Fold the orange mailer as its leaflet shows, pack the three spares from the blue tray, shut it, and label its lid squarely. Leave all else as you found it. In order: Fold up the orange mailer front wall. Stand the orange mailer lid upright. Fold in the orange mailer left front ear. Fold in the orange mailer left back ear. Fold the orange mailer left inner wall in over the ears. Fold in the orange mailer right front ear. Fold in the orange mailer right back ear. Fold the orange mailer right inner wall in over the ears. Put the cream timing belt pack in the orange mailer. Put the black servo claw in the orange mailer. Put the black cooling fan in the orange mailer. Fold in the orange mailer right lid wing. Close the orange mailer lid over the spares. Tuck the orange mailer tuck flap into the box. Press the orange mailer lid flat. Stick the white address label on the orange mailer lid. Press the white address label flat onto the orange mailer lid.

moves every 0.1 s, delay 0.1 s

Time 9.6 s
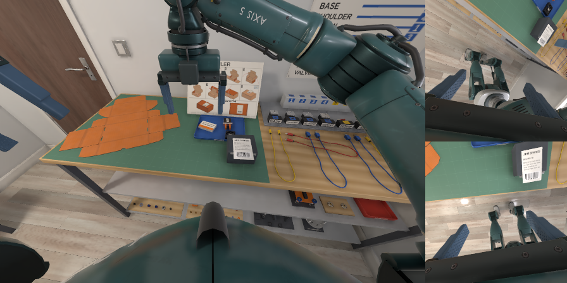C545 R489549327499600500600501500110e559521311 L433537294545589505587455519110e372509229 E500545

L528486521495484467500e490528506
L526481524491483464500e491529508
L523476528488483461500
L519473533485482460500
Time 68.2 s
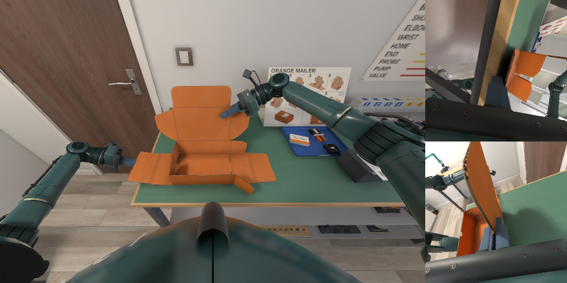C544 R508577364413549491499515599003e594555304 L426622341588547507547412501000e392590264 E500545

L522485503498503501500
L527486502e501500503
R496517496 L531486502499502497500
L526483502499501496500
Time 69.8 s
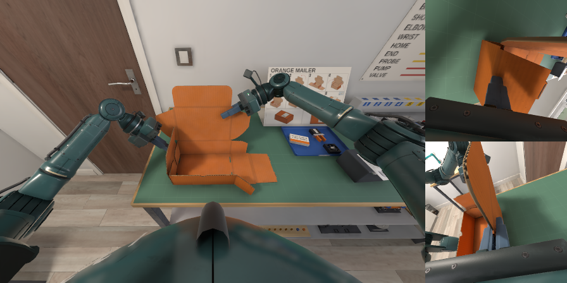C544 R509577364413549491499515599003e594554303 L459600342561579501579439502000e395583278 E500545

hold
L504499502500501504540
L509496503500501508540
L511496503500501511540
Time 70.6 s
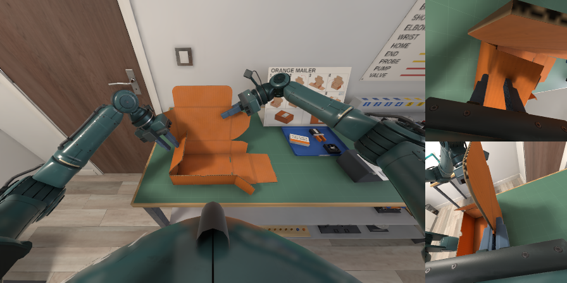C544 R509577364413549491499515599003e594554303 L464599343546589501589454502030e399580286 E500545

L509511502506498509500
L508515502507497509500
L505518503509497509500
L502520504509498509500
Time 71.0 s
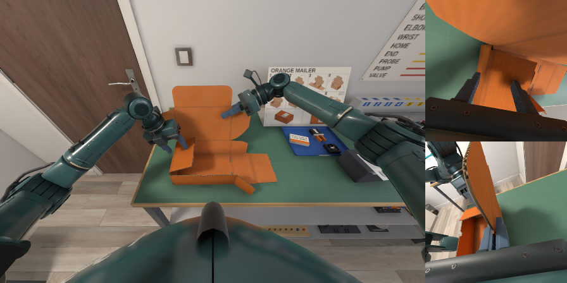C544 R509577364413549491499515599003e594554303 L468603343531594513595469502060e402580287 E500545

R496516495 L500520504509498508500
L498520504509498508500
R496515494 L496519504508498508500
L495520503506499511500
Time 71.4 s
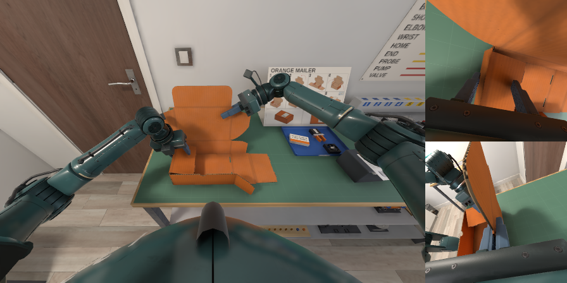C544 R509577364413549492499515599003e594554303 L468610344520595526598479501060e402583285 E500545

R496515495 L494520503504500513500
L494519502501500511500
L494518501500500508500
L496512501
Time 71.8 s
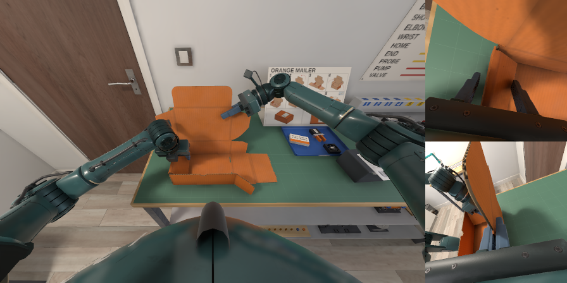C544 R509577363413549492499515599003e594554303 L467617345504594534600495501060e404584286 E500545

L499505501
hold
hold
L498502501500499500460
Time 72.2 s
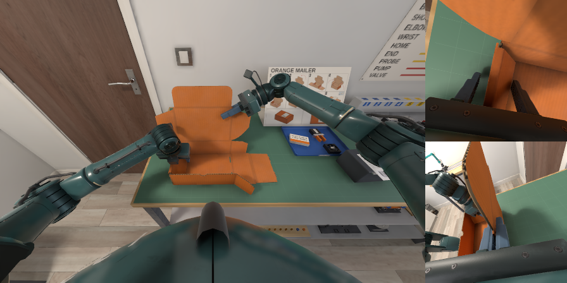C544 R509577363413549492499515599003e594555303 L466621345500594534600500501060e405585285 E500545

L497503501500500500460
L496503501500500500460
L496502501499500500460
L495502501499500501463
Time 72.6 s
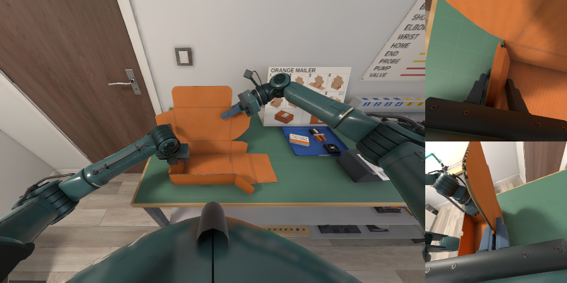C544 R509577363413549492499515599003e594555303 L465622345500594534600500501037e404585285 E500545

L494502501
hold
hold
L503503501500500501500
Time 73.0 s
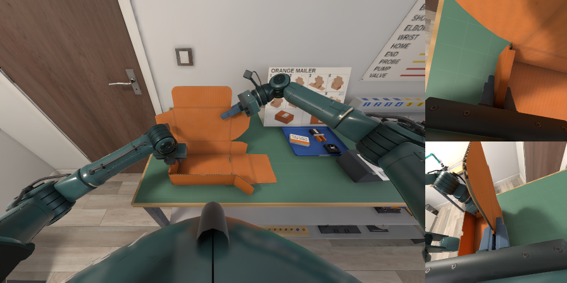C544 R509577363413549492499515599003e595555303 L463622345500594534600500502009e403585284 E500545

L503504501
L503506501
L503509501
L504513501
L504517501
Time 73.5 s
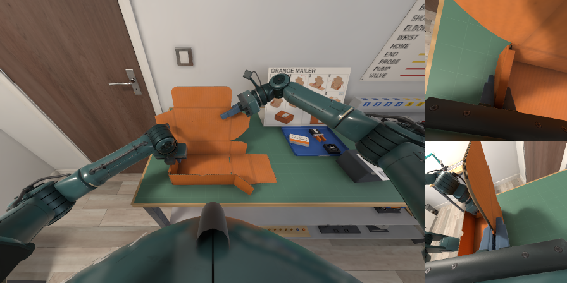C544 R508577363413549492499515599003e595555303 L463622345499594534600500502009e403585285 E500545

L504519501
L503521501
hold
hold
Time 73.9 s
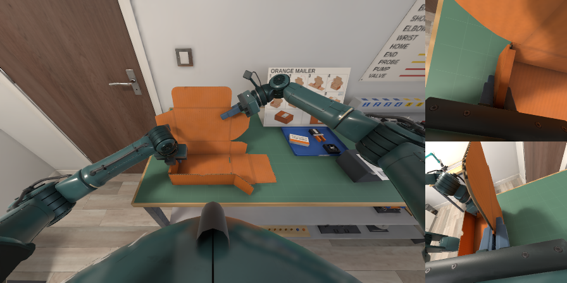C544 R508577363413549492499515599003e595555304 L463623346499594535600500501010e403585285 E500545

hold
R500503504499500500500
hold
hold
R500502502500500500500
